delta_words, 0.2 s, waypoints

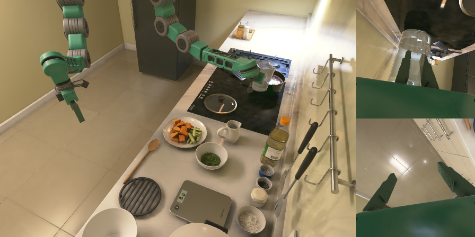R -448 690 807, 10 99 -2, 57 -7 -82, 104. L 444 718 1122, 47 66 59, -79 0 62, 21. Base. Camera 921, 0 67 75, 100 -1 0

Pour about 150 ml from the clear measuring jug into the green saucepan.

R right 1 tipaway 0 L left 2 up 1 near 1 tipaway 1 cw 1 tipright 1 close 21 B500500500
